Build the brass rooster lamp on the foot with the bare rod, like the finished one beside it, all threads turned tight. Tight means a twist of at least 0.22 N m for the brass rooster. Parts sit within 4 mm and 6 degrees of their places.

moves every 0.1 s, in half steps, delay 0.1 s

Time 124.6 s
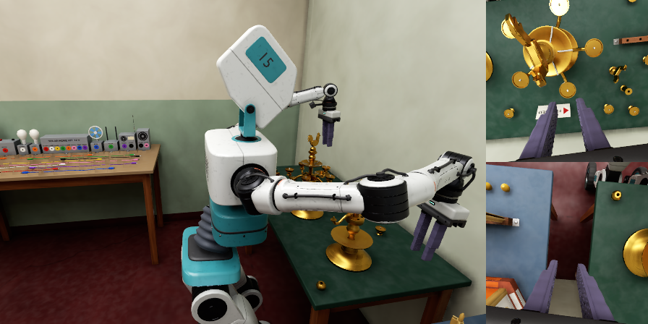C520 R628626410490600499488500599032e570562372 L608597590507600501478501598032e531554595

L459538592e452524540
L457546586502502498500e450526540
L455552582e450532538
L453556580500502500500e452532532
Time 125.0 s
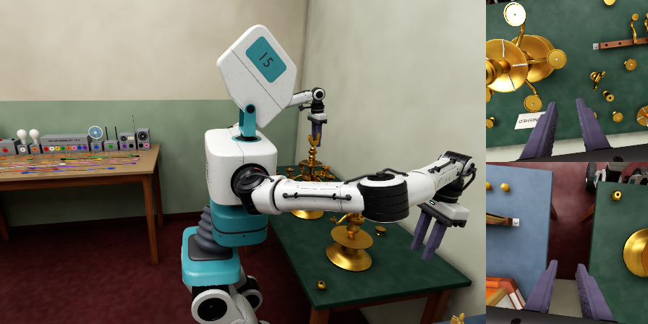C520 R628626410490600499488500599032e570562372 L599606609508600501480500598032e520561604

L451560576
L451562574
L451564572
L451564570502502500500
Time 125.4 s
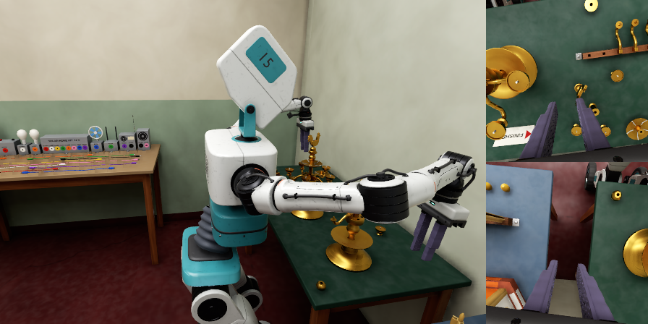C520 R628626410490600499488500599032e570562372 L589620626508600501481501598032e510568609

L451566568
L451568568
L451570568
L451570564
